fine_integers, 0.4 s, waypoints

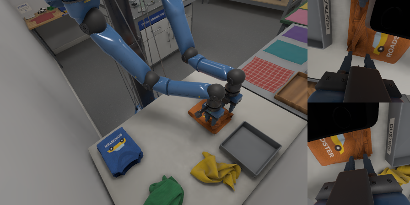R 583 21 64, 5 0 -100, 100 0 5, 29. L 588 151 63, 5 0 -100, -100 0 -5, 39. Base. Camera 790 -385 796, -56 28 -78, 61 78 -16
58328,2094,6352,21970,21937,592,2883,58834,15098,6279,-21964,21918,-599,3925,0,0,0

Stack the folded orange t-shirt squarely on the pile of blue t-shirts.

54557,2434,6080,22581,22712,1241,47,55111,14417,5880,-22639,22725,-1218,8,-3,-13,-3
